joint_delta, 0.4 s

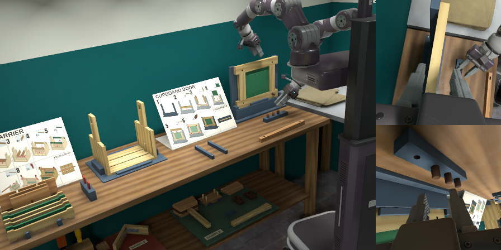R joints -12 83 14 69 105 40 17, 503 49 83, 19 68 -71, -96 26 -1, 36. L joints 4 44 32 43 -143 -60 82, 620 112 363, 15 -52 -84, -97 -26 -1, 42. Torso joints 871. Base. Camera -1279 1090 832, 89 -25 -38, -30 -95 -9

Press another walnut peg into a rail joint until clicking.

R501555487452488506516500 B500500500
